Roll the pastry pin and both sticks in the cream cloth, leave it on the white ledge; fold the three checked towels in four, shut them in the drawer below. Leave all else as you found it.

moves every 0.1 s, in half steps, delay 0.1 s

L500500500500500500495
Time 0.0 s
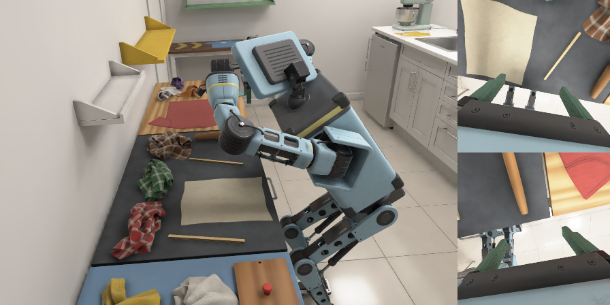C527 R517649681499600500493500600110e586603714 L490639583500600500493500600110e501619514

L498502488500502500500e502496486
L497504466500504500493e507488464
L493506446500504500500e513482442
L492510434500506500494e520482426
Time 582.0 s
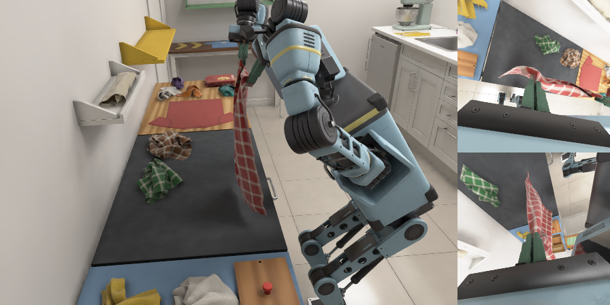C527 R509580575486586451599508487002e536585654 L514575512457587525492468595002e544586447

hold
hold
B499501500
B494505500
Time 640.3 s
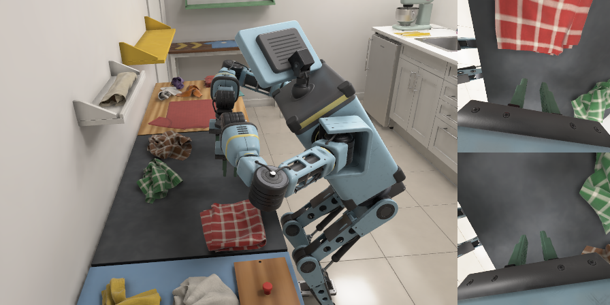C527 R486671587490599488401491506027e498612669 L493671542493599511400492505027e521635464

R464498515502532496500 L462500505496528500500
R460498517500532498503 L456500505496528500500
R455500521500534498500e502496502 L452500505496530500500
R453500521502534496500e502494500 L450500505496528500503
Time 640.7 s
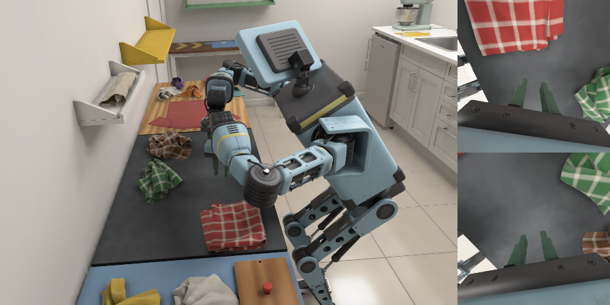C527 R477671590491599491405494531030e498612670 L484671543496599510404493527027e516636469

R452498519500532496500 L446498505496528502500
R449498521500532496500 L444498507498528502500
R447498523502534496500 L444498507498528500500
R447498523502534498500 L444500507496528500500
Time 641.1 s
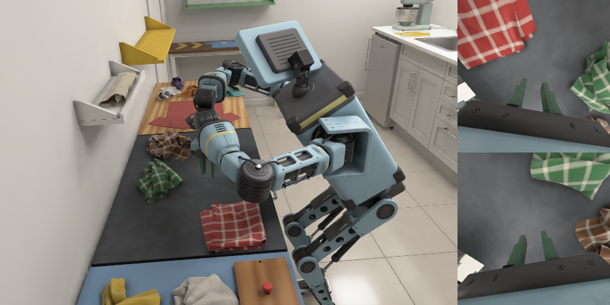C527 R466670595493600494416497554030e497613669 L472670545498600508412494548030e512635476

R449498521500532498500 L444500507496528502500
R449498521500532496503e496500488 L446498507496528502500
R451500521502532496500e496498484 L448498505496528502500
R454498519502532498500 L450500505496528502503
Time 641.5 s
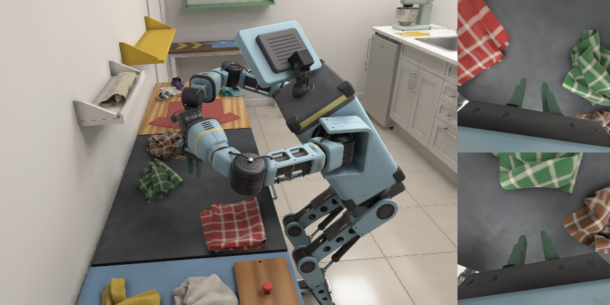C527 R454670600495600497432499574033e497613666 L460670546499600506425496566030e507634485

R460498517502534498500 L454500505496528500500
R462498517502534498500 L458498505496528500500
R468500513500532496500 L462500503496528502500
R472500511500532496500 L468500503496528502500
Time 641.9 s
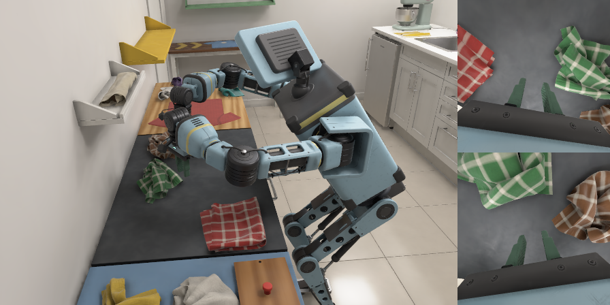C527 R445670603497600499453500588033e495615662 L450670547500600503441498581033e504632493

R478500509502532498500 L476498503496528500500
R486500508502530498500 L482498502496526500500
R492498504500520498500e500492490 L490500500498516502500
Re502492496
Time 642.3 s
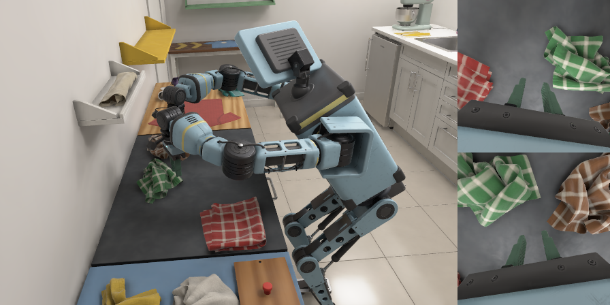C527 R441670605501600500476500597033e495615660 L445670548500600500459500591033e502631498

L500500500500502500500
hold
hold
R492516502500498500500 L498508488500504500500
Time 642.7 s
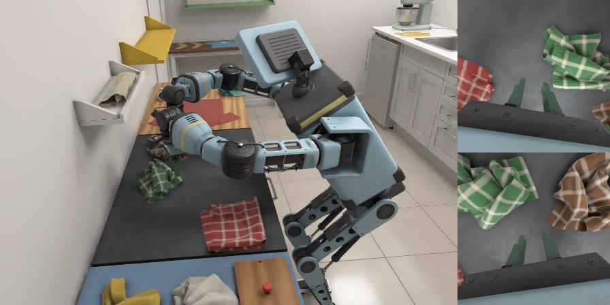C527 R441670605500600500476500597033e495614659 L445670548500600500460500592033e502631498

R482530504500496500500 L495516476500510500500
R474540505 L491524468500514500500
R470544505500496502497 L489528464500514500500
R468546505 L487530464500514500500
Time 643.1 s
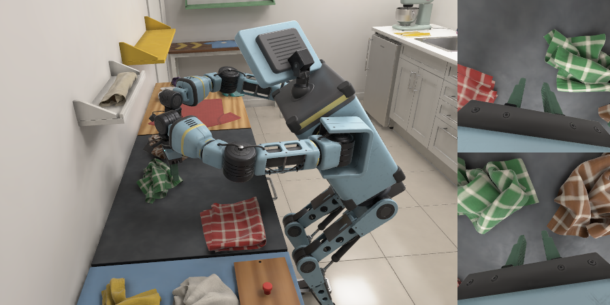C527 R436677606500600500474500597033e493620657 L443674543500600500467500594033e503633494

R466540503500496500500 L483530466500514500500
R466532501 L481530470500516500500
R468526501500496500500 L481528474498518500500
R468522501498496500500 L477526477498518500500
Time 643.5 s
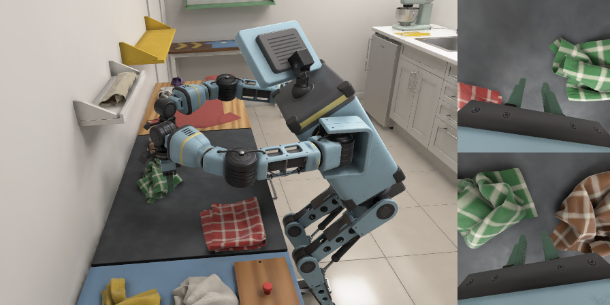C527 R429685607500600500471500596030e491626650 L439680535500600500479500598033e504636493

R468518499 L474526481500516500500
R476518499498498500500 L478524483500514500500
R486518500 L480518484500512502500
R492520500500498500500 L484512488
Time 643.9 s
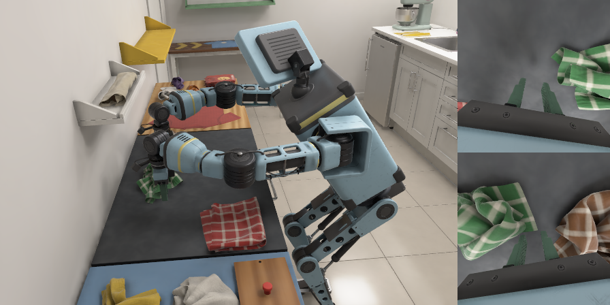C527 R423689607501600498470502595030e491631642 L434686531500600500490500600033e503638496

R494518500 L488508492500502500500
hold
hold
hold
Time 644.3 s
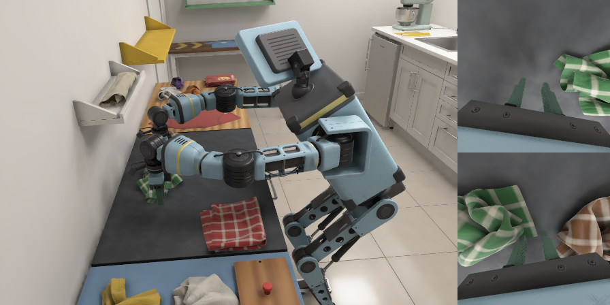C527 R422692607501600498469502595030e491633640 L432687530500600500492500600033e502638497

hold
L482504510500500506496
L466506519498500514492
R500502500 L461510525498500516500
